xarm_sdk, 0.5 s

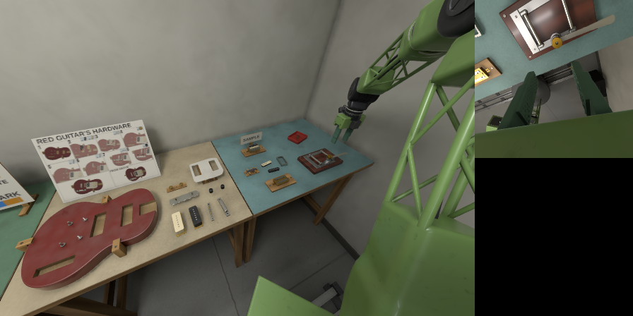R 806 44 191, 0 0 -100, 62 -78 0, 52. Base. Camera 17 230 635, 69 31 -65, 41 -91 0
arm.set_servo_cartesian([806.4, 43.6, 190.5, 179.8, -0.2, 38.7])
arm.set_gripper_position(428)
base.move(0.0, 0.0, 0.0)

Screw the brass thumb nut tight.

arm.set_servo_cartesian([776.2, 41.6, 202.8, 179.9, 0.0, 38.7])
